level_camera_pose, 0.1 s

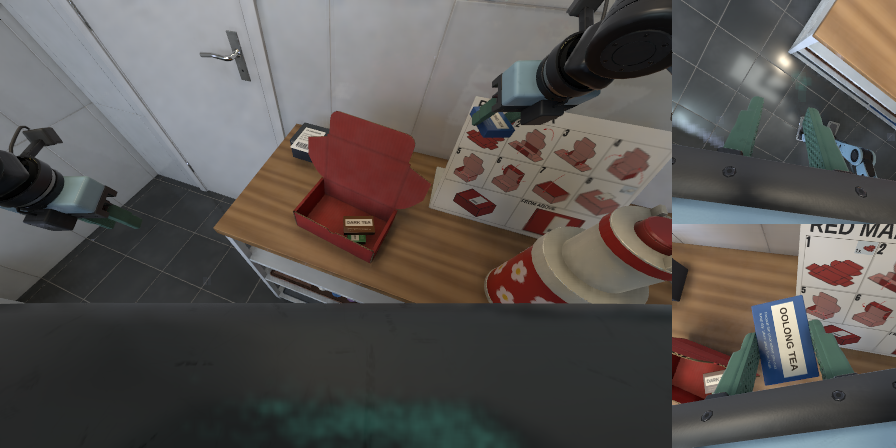R 290 240 385, 1 82 57, 100 -2 1, 48. L -404 352 230, 0 98 21, 100 -1 0, 40. Base. Head 0 57. Camera 554, 0 84 54, 100 0 0
R573560346501582557600498501048 L399588307500598521600499500040 B500500500 E500500

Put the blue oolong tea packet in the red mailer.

R568564343503582557600498496042
